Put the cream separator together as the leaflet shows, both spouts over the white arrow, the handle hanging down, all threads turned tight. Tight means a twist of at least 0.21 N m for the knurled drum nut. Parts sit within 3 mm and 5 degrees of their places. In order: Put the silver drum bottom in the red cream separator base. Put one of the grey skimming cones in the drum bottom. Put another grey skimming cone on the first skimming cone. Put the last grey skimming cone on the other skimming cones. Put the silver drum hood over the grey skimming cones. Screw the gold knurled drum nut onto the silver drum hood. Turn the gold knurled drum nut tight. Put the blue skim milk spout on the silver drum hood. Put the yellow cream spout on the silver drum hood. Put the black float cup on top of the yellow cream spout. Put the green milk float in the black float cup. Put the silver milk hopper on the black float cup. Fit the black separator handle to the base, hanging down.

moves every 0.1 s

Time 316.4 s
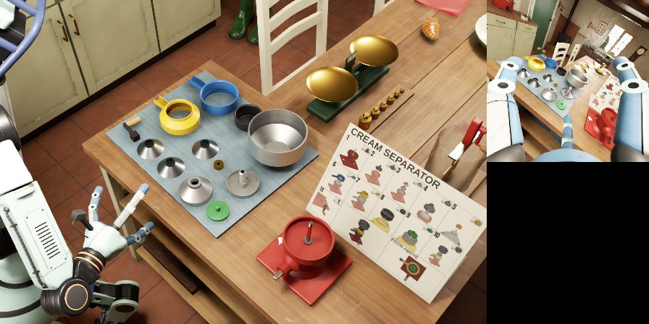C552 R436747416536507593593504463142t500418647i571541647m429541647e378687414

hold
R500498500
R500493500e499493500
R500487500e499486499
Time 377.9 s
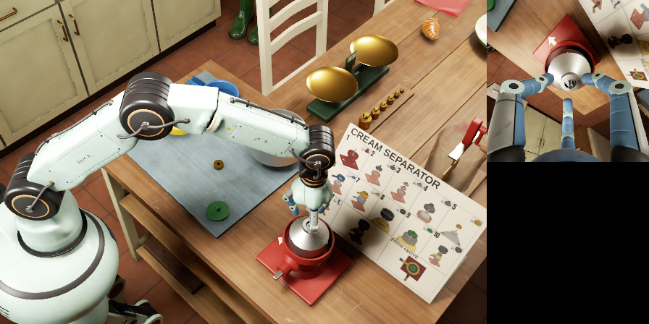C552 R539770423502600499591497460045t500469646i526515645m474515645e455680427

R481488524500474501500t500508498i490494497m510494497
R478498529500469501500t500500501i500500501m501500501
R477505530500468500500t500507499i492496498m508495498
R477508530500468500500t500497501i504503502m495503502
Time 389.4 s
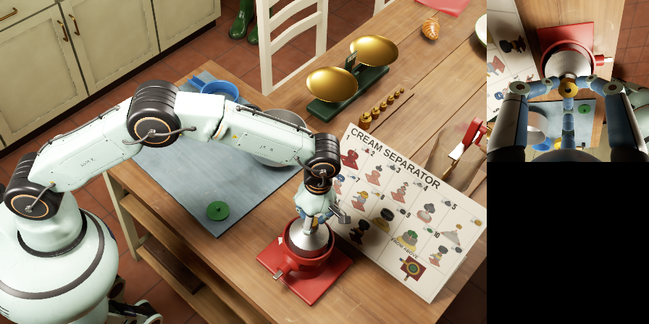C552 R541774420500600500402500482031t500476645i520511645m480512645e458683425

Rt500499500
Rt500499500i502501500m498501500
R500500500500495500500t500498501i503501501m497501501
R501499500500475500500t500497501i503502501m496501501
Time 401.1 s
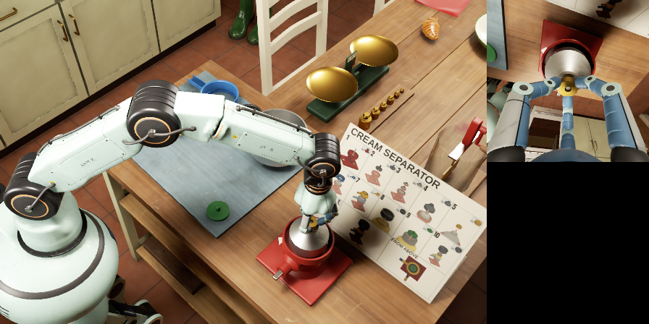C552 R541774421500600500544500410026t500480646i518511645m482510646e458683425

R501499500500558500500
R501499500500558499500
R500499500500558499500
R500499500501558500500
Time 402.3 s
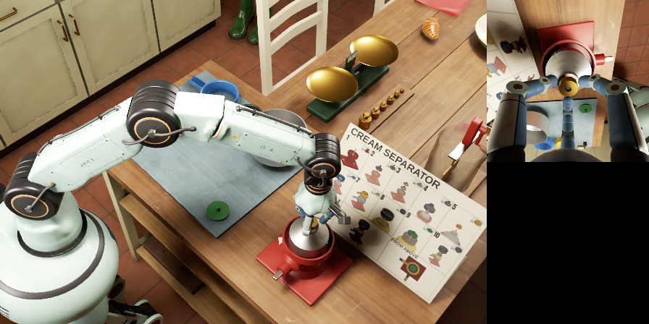C552 R541774420500600500401500483040t500471646i523515646m476514646e458683425

R500500500500495500500
R500500500499475500500
R500500500499454500500
R500500501500444500500
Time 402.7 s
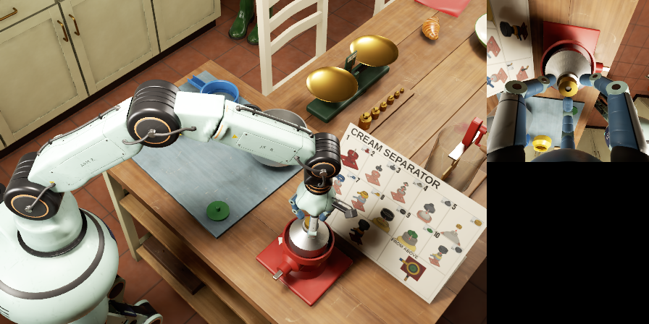C552 R541774420500600500414500449043t500470647i525515647m474515646e458683425

R500500500500442500500
R500500500500441500500
R500500500500443500500
R500500500499443500500
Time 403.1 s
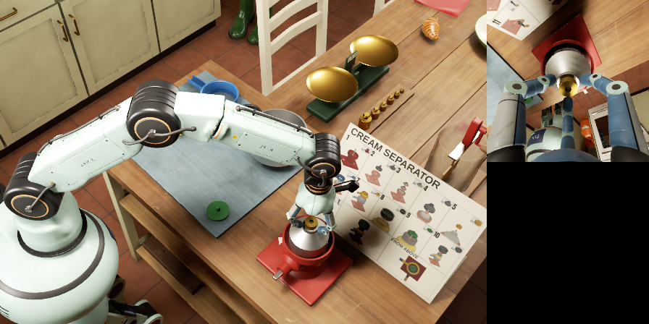C552 R541774421500600500484500401043t500470647i525515647m474515646e458683425

R500500500499441500500
R500500500500443500500
R500500500500442500500
R500500500500443500500
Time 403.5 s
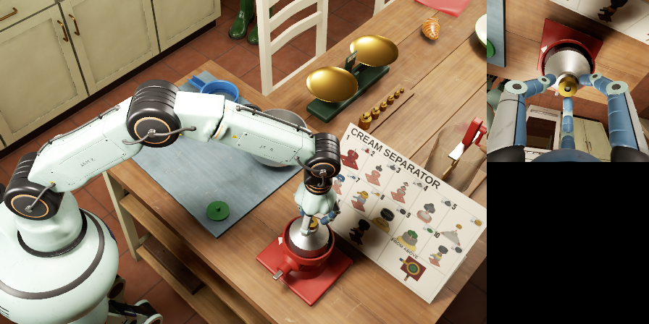C552 R541774421500600500567500426043t500470647i525515647m474515646e458683425

R500500500499442500500
R500500500499442500500
R500500500500442500500
R500500500500442501500
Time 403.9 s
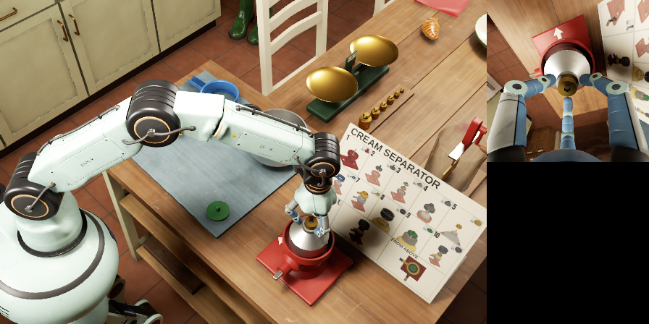C552 R541774421500600500600500504043t500470647i525515647m474515646e458683425

R500500500499442500500
R500500500499443500500
R500500500500442500500
R500500500500442500500
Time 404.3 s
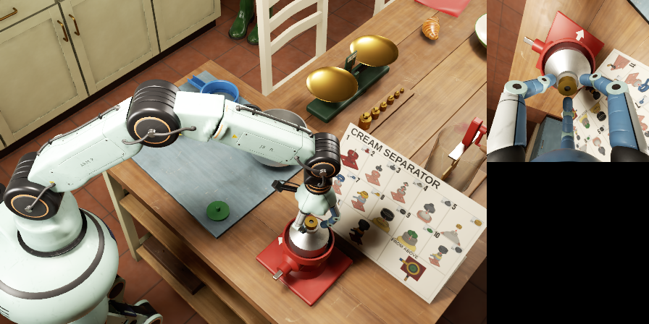C552 R541774421500600500560500580043t500470647i525515647m474515646e458683425

R500500500499442500500
R500500500499442500500
R500500500500441500500
R500500500500443500500
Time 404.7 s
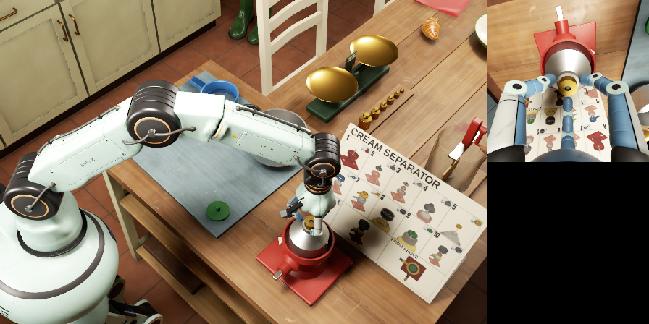C552 R541774421500600500476500597043t500470647i525515647m474515646e458683425

R500500500499442500500t500505500i496497500m504498500
R500500500499442500500m508495500
R500500500500445500500t500505500i496497500m505497500
R500500500500466500500t500505500i495498500m504498500
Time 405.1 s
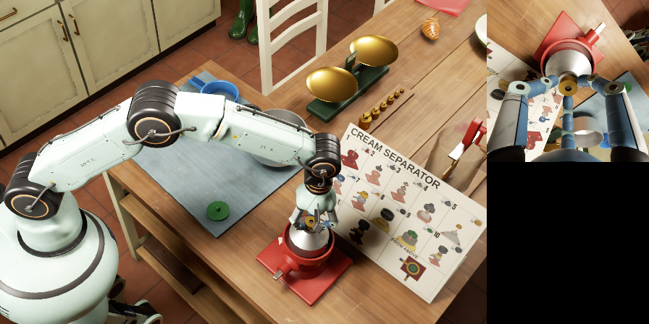C552 R541774421500600500410500545033t500475647i522512647m480511646e459684425

Rt500505500i495498500m503499500
Rt500504498i495498498m505497498
R500500500500500500500t500509496i487493494m513492494
Rt500514493i481489489m520489489
R500500500500504500500t500511495i485491492m516492492
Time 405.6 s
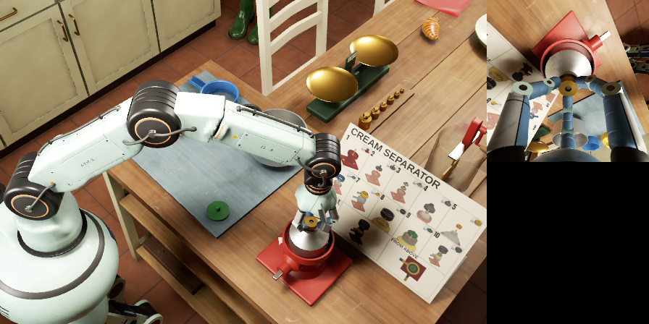C552 R541774421500600500407500536026t500479646i519511646m482510646e459684425

R500499500500525500500i485491492m516492492
R500499500500546500500
R500499500500556500500t500512495i483492491m516490491
R500499500500558500500t500514494i480491490m518488490
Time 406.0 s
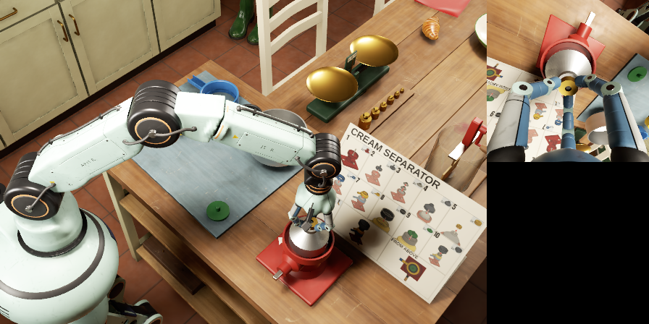C552 R541774421500600500441500581025t500479646i519510646m483510646e459684425

R500499500500559500500t500516493i478490488m520487488
R500499501500559500500t500516492i477489487m521487487
R500499501501557500500
R500499501501558500500m520488488
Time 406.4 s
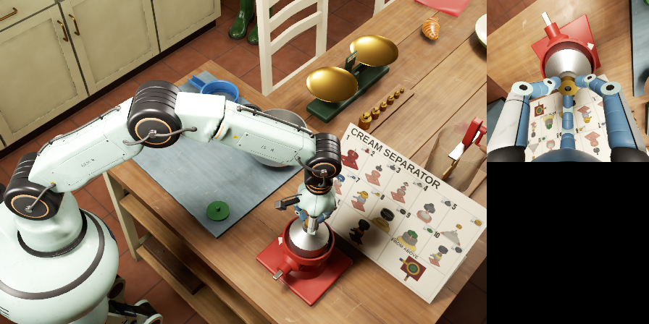C552 R541774420500600500526500597025t500479646i519510646m483510646e459684425

R500499501500558500500i478490488
R500499501500558500500
R500499501500558500500
R500499501501557499500
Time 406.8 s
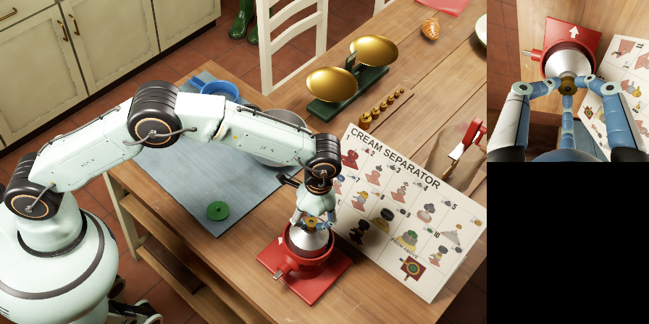C552 R541774420500600500586500551025t500479646i519510646m483509646e459684425

R500499501501558499500
R500499501500558500500
R500499501500557500500
R501499501501558500500
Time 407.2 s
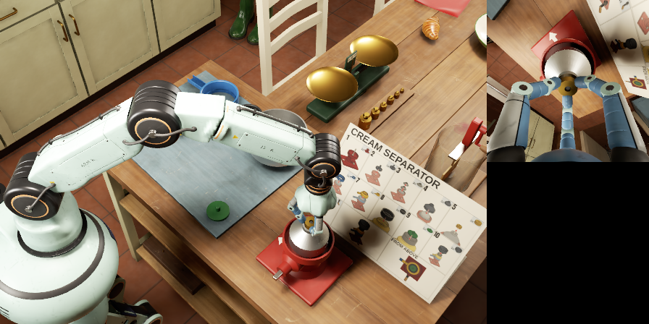C552 R541774420500600500590500456025t500479645i518510646m482509646e459683425

R501499501501558499500
R501499501500557499500
R501499501500558500500
R501499501501558500500
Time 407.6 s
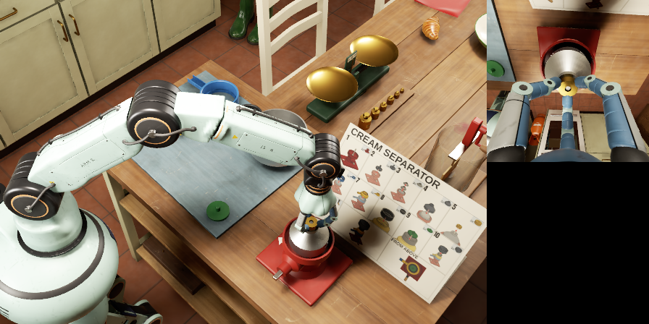C552 R541774420500600500523500403025t500480645i518510646m482510646e459684425

R501499501500558499500
R501499501500558499500t500515493m522488487
R501499501500557500500
R501499500501557500500t500511495i484491491m517490491
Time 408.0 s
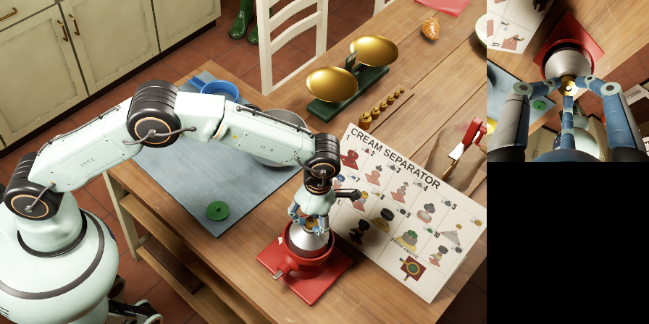C552 R541774421500600500440500420025t500480645i518511646m482510646e459684425

R501499500500558499500t500504499i494497498m506496498
R500499500500554499500t500499500i501501500m499500500
R501500500500534500500t500497500i502502500m497501500
R501500500500512500500t500495500i503503500m495502500
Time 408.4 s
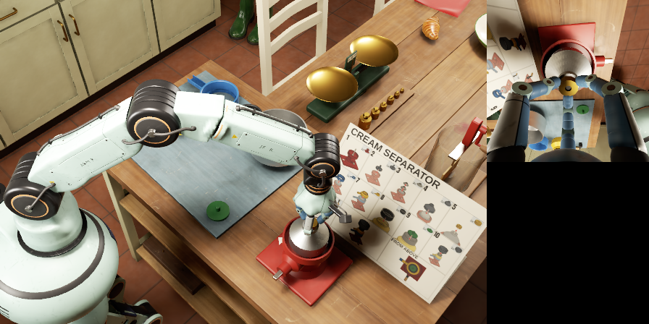C552 R541774421500600500402500481029t500478646i521511647m481511646e459683425

Rt500492500i505504500m493503500
Rt500494501i505503500m494504500
Rm496502500
R500500500500496500500m499501500
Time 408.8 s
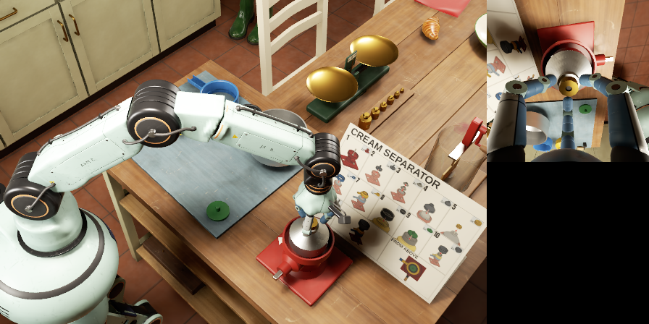C552 R541774421500600500402500483043t500471646i525515646m474515646e459683425

R500500500500476500500
R499500500500456500500
R499500500500447500500
R500500500500445500500
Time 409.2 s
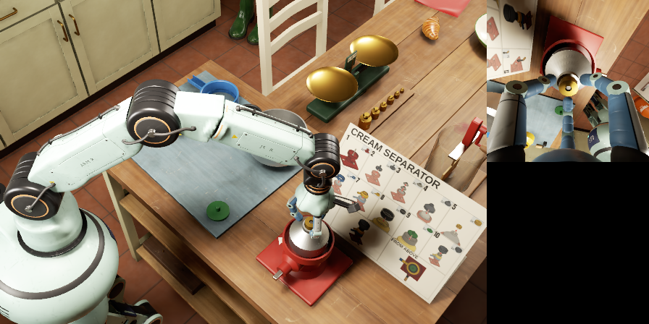C552 R541774421500600500426500433043t500471647i526515646m474515646e458683425

R500500500499445500500
R500500500499444500500
R500500500500445500500
R500500499500445500500
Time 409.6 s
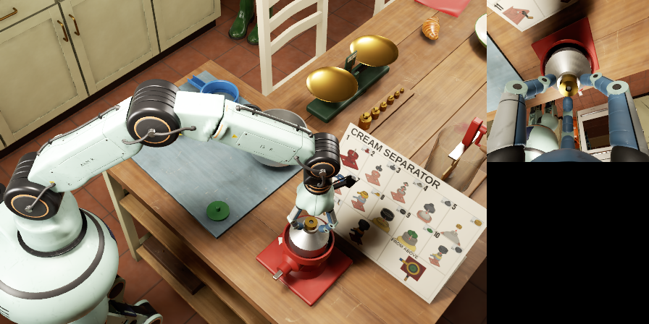C552 R541774421500600500500500400043t500471647i526515646m474515646e458683425

R500500499500445500500
R500500500500445500500
R500500500499445500500
R500500500499445500500
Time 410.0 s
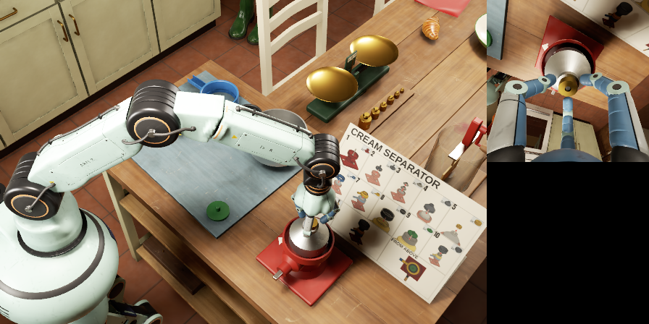C552 R541774420500600500575500434043t500471647i526515646m474515646e458683425

R500500500500445500500
R500500500500445501500
R500500500499446500500
R500500501499445500500
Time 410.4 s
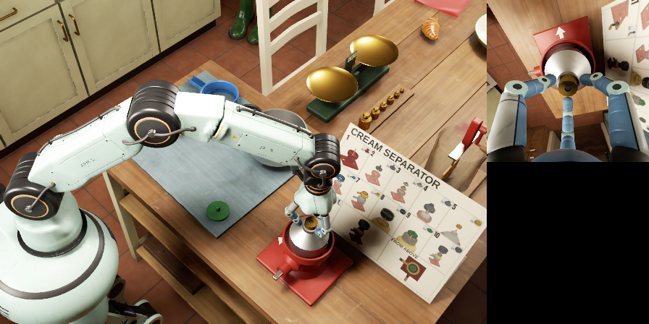C552 R541774420500600500599500512043t500471647i526515646m474515646e458683425

R500500500500445500500
R500500500500445500500
R500500500499446500500
R500500500499445500500
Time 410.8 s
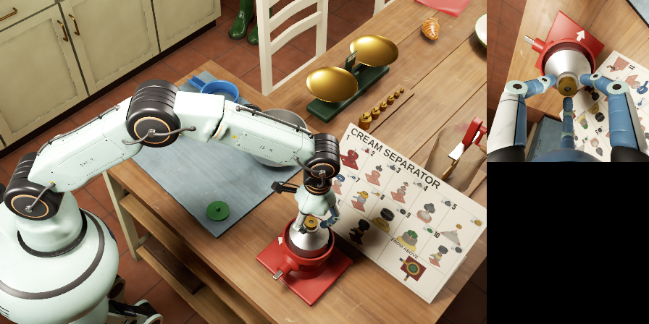C552 R541774421500600500559500581043t500471647i526515646m474515646e458683425

R500500500500444500500
R500500500500445500500t500505500i495497500m505497500
R500500500499444500500i491495500m508495500
R500500500499448500500t500505500i495497500m504498500
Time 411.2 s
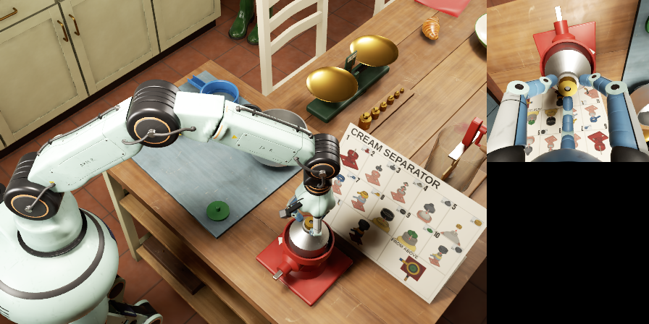C552 R541774421500600500489500599039t500473647i524514646m476514646e458683425

R500500500500468500500t500505500i496497500m504498500
R500500500500490500500t500502499i497498499m503499499
Rt500511495i485491493m515492493
R500500500500500500500t500520490i475485484m525485484
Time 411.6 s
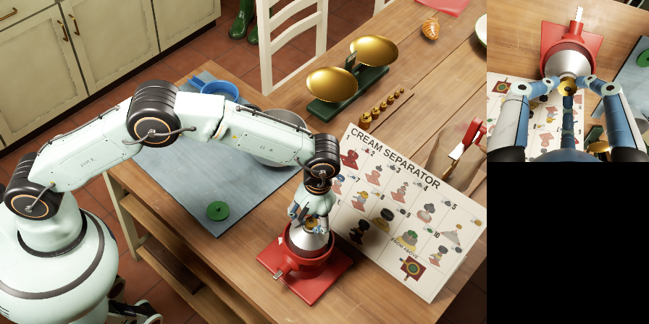C552 R541774421500600500452500587027t500478646i518511646m482511646e458683425

Rt500522489i472484482m528484482
R500499500500504500500i474485482m526485483
R501499500500522500500t500520490i475485484m525485484
R501499500500541500500m524485485
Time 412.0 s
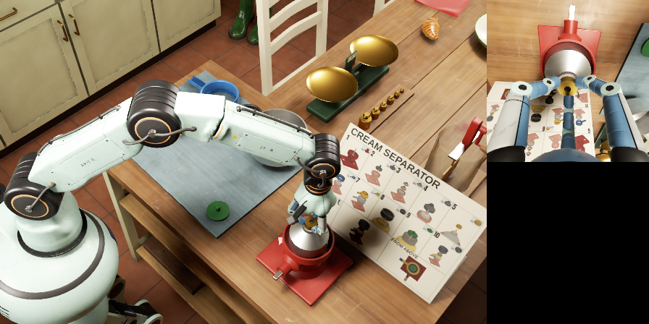C552 R541775421500600500472500596025t500478646i518510646m484512645e459683425

R500499500500551500500m522484485
R500499500500552500500
R501499499501552500500t500519490i475487484
R500499499501553500500
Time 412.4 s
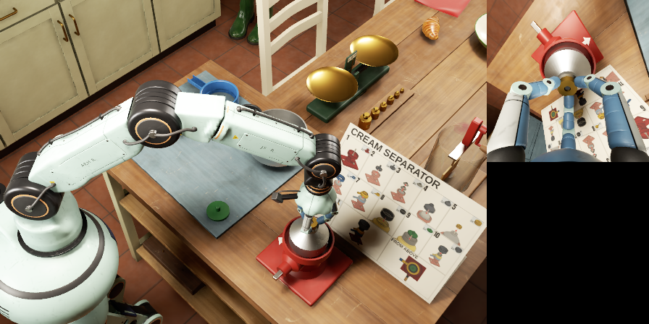C552 R541775421500600500550500587025t500478646i518509646m484512645e459684425

R500499500500552500500i475488485m521483486
R500499500500551500500i474488484m522482485
R500499500500552500500t500520490
R500499500500552500500i474487484m523482484
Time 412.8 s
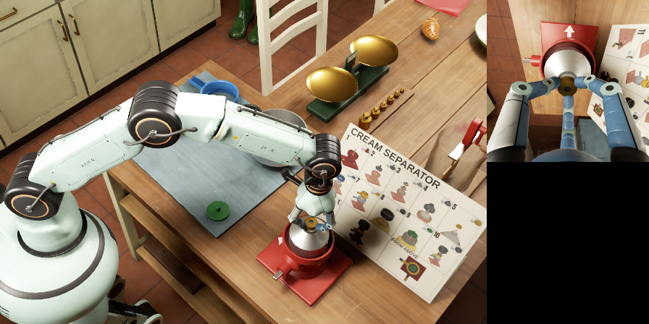C552 R541775421500600500594500535025t500478645i518510646m483511645e459684425

R500499500500552499500
R500499500501552499500
R500499500501552500500
R500499500500549500500
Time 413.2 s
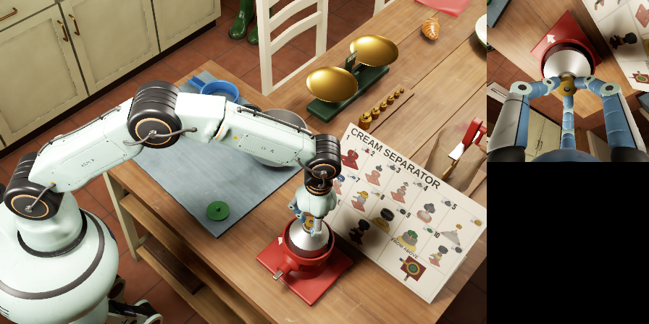C552 R541775420500600500591500459025t500478646i517510646m483511646e459684425

R500499500500535500500
R500499501500520500500i476487484m522482484
R500499501500513500500
R500499501500511499500
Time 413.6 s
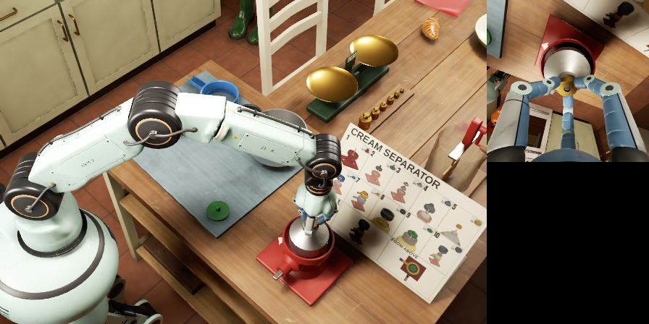C552 R541775420500600500567500426025t500478645i517510645m482511646e459684425

R500499501500511499500
R500499501500511500500
R500499501501511500500
R500499501501512500500
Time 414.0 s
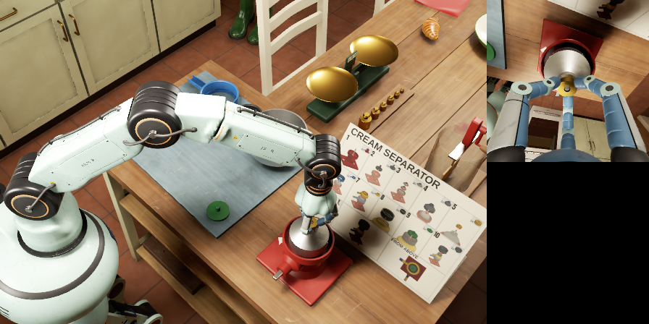C552 R541775420500600500553500415025t500478645i517510645m482511646e459684425

R500499501500512500500
R500499501500511500500
R500499501500511500500i475487484m523481483
R500499501500511500500
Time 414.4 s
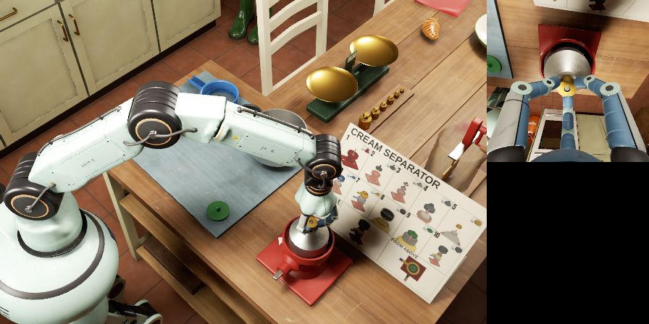C552 R541775420499600500537500407025t500478645i517510645m482510646e459684425

R500499501500511499500
R500499501500511499500
R500499501500511500500
R501499501500511500500
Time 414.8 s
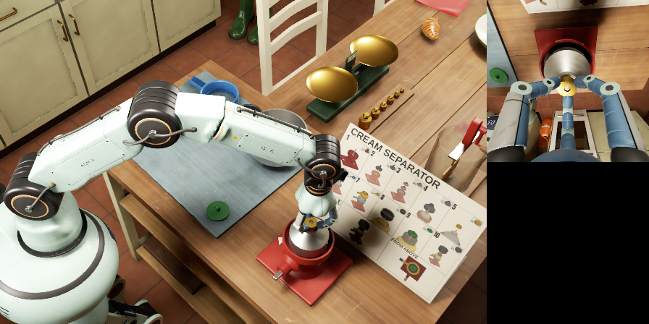C552 R541775420500600500521500402025t500478645i518509645m482510646e459684425

R501499501500512500500
R500499501500512500500i475489484
R500499501500511500500
R501499501500511499500
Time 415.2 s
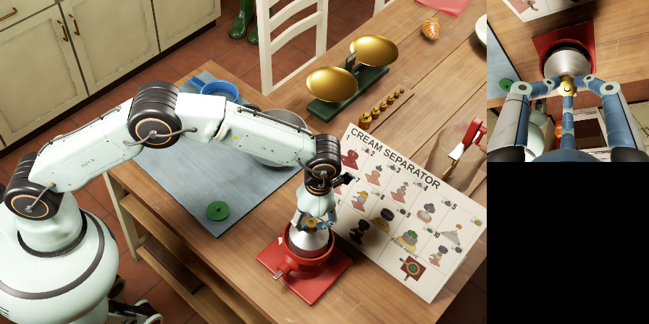C552 R541775420500600500504500400025t500479645i518509645m482510646e459684425

R501499501500511499500
R500499501500511500500t500519491i474490485m522481484
R501499501500512500500
R501499501500512500500
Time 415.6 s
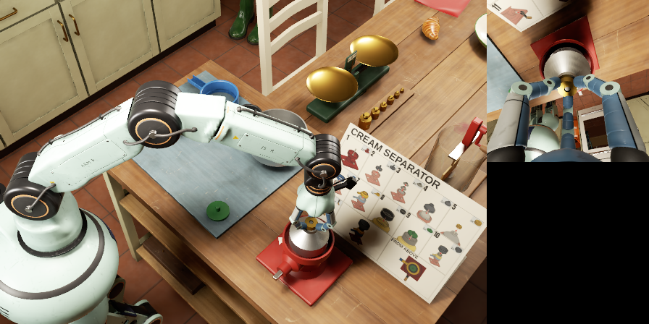C552 R541775420500600500489500401025t500479645i518508645m482511646e459684425

R500499501500511500500t500518491i473492485m522480484
R501499501500512499500
R501499501500512499500
R501499501500512500500i473493485m521480484
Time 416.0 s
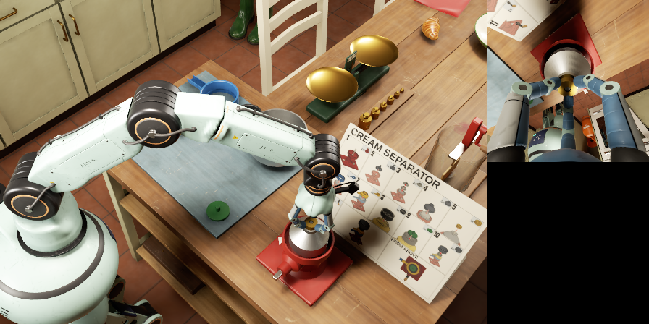C552 R541775420500600500470500405025t500479645i518508645m483511646e459684425

R501499501500512500500
R501499501500511500500
R501499501500508500500t500517492i473495485m519478485
R501499500500506499500
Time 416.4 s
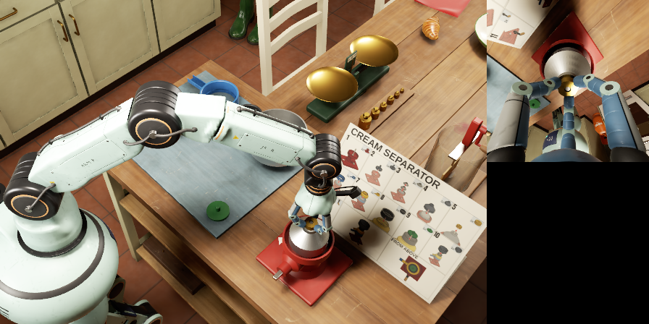C552 R541775420500600500457499410025t500479645i518508645m483512646e459684425

R500499500500505499500
R501499501500505500500
R501499501500505500500i472496485m519477484
R501499501500505500500
